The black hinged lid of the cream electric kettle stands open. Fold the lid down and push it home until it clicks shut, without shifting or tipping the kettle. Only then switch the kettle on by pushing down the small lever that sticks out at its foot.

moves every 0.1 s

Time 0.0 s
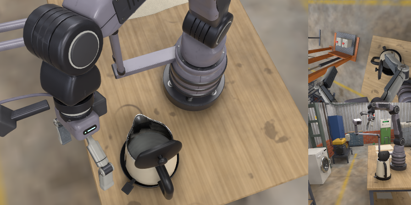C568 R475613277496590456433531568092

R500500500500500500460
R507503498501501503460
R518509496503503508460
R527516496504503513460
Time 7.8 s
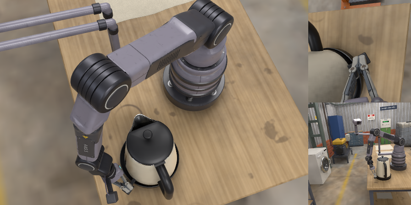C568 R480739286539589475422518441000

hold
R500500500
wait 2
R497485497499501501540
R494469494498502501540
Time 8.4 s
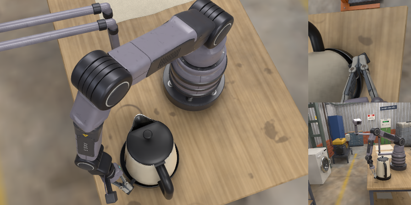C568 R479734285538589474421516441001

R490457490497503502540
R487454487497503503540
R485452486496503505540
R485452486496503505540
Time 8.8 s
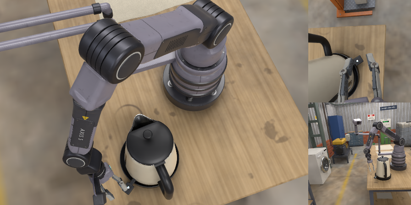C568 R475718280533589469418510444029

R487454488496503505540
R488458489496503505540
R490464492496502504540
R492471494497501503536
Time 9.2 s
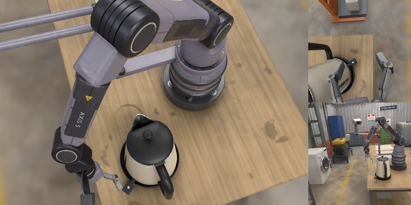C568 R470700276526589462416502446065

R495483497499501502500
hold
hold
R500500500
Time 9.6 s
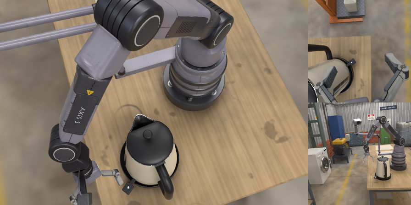C568 R469696275524589461415500447092

hold
hold
hold
hold
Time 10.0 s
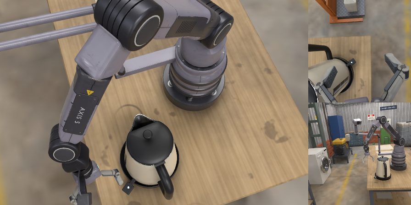C568 R469696275524589461415500447092

hold
hold
hold
hold
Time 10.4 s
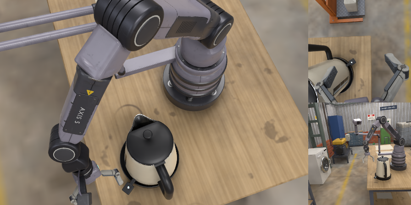C568 R469696275524589461415500447092

done
